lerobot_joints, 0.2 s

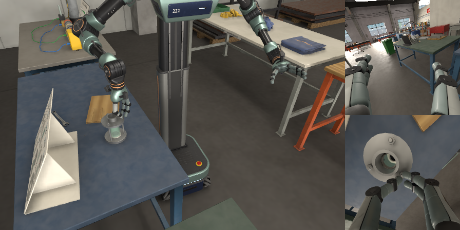R joints -25 53 113 47 -80 -110, 315 -417 133, 0 0 -100, -63 78 0, 0, tips 0 -9 146, 12 8 146, -12 10 146. L joints -31 47 95 4 30 110, 467 381 248, 91 -40 -7, -41 -87 -28, 126, tips 0 75 145, 12 -74 147, -12 -74 147. Torso joints 933. Base. Camera 1243 -519 808, -75 29 -60, 36 93 0
{"right_j1.pos": -25.0, "right_j2.pos": 52.7, "right_j3.pos": 112.9, "right_j4.pos": 46.8, "right_j5.pos": -79.7, "right_j6.pos": -110.4, "right_grip.pos": 0, "right_thumb_x.pos": 0.0, "right_thumb_y.pos": -8.7, "right_thumb_z.pos": 145.7, "right_index_x.pos": 11.5, "right_index_y.pos": 7.6, "right_index_z.pos": 146.0, "right_middle_x.pos": -11.5, "right_middle_y.pos": 9.8, "right_middle_z.pos": 146.2, "left_j1.pos": -31.3, "left_j2.pos": 47.3, "left_j3.pos": 95.1, "left_j4.pos": 3.5, "left_j5.pos": 30.2, "left_j6.pos": 110.0, "left_grip.pos": 100, "left_thumb_x.pos": 0.0, "left_thumb_y.pos": 75.2, "left_thumb_z.pos": 145.4, "left_index_x.pos": 11.5, "left_index_y.pos": -74.1, "left_index_z.pos": 146.5, "left_middle_x.pos": -11.5, "left_middle_y.pos": -74.1, "left_middle_z.pos": 146.5, "t1.pos": 932.6, "forward.pos": 0.0, "left.pos": 0.0, "turn_left.pos": 0.0}

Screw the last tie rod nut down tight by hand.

{"right_j1.pos": -25.6, "right_j2.pos": 53.1, "right_j3.pos": 113.3, "right_j4.pos": 47.0, "right_j5.pos": -79.2, "right_j6.pos": -139.6, "right_grip.pos": 5, "right_thumb_x.pos": 0.0, "right_thumb_y.pos": -12.3, "right_thumb_z.pos": 144.1, "right_index_x.pos": 11.5, "right_index_y.pos": 12.7, "right_index_z.pos": 147.5, "right_middle_x.pos": -11.5, "right_middle_y.pos": 10.0, "right_middle_z.pos": 146.3, "left_j1.pos": -31.3, "left_j2.pos": 47.3, "left_j3.pos": 95.0, "left_j4.pos": 3.5, "left_j5.pos": 30.2, "left_j6.pos": 110.0, "left_grip.pos": 100, "left_thumb_x.pos": 0.0, "left_thumb_y.pos": 75.2, "left_thumb_z.pos": 145.4, "left_index_x.pos": 11.5, "left_index_y.pos": -74.1, "left_index_z.pos": 146.5, "left_middle_x.pos": -11.5, "left_middle_y.pos": -74.1, "left_middle_z.pos": 146.5, "t1.pos": 932.7, "forward.pos": 0.1, "left.pos": 0.0, "turn_left.pos": 0.0}
